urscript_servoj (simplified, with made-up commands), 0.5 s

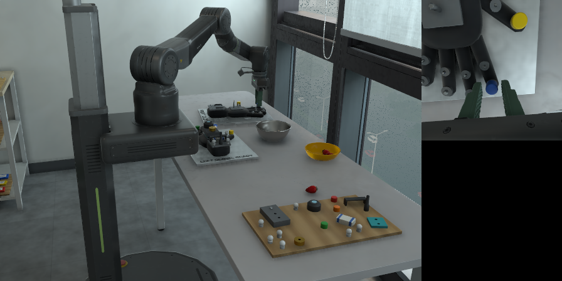R joints -46 84 27 0 69 54, 621 492 52, 0 0 -100, 13 99 0, 28. Torso joints 525. Base. Camera -165 -1411 637, 26 90 -35, 96 -28 0
servoj([-0.8080, 1.4599, 0.4751, -0.0027, 1.2050, 0.9442])
rq_move(190)
set_torso([0.525])
set_base([0.000, 0.000, 0.0000])

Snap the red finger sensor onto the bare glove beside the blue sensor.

servoj([-0.7908, 1.3679, 0.5990, -0.0022, 1.1742, 0.9266])
rq_move(191)
set_base([0.000, 0.000, -0.0001])
